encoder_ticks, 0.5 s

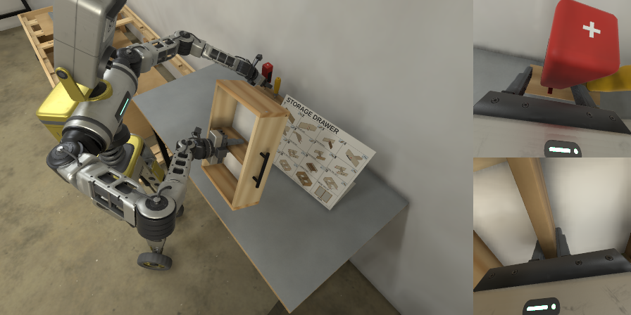R joints 94 30 -114 124 3 -59 -2, 478 15 263, 79 49 -36, 18 37 91, 15. L joints 68 63 -89 69 40 -44 74, 572 569 120, 54 47 -70, 65 -76 -1, 75. Torso joints 478. Base. Camera 521 -593 1001, -5 60 -80, 100 8 0
3112,2395,751,3462,2079,1379,2031,15,2817,2767,1032,2827,2500,1543,2893,75,478,0,0,2048

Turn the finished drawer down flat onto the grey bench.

3342,2272,694,3357,2619,1420,1727,0,2856,2879,1071,3053,2552,1410,2924,75,478,0,0,2048
